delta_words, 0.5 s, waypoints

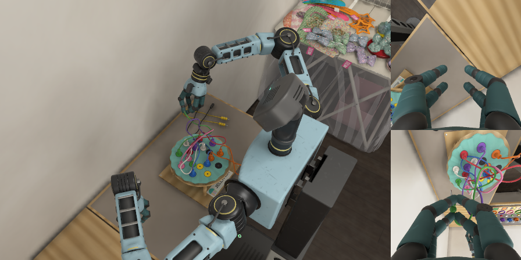R -21 1039 906, -27 91 -31, 76 1 -64, 0, tips 19 -3 131, 19 7 133, -19 3 131, -19 -8 131. L -201 1130 508, 0 100 0, -98 0 -19, 30, tips 18 23 131, 19 -23 131, -19 -23 131, -19 23 131. Base. Camera 1360, 0 79 61, 100 0 0

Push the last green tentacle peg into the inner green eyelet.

R right 23 down 14 near 81 tipnear 4 cw 25 tipleft 4 open 1t500522487i500464475m500470479r500531480 L right 0t500500500i500500500m500500500r500500500 B500500500
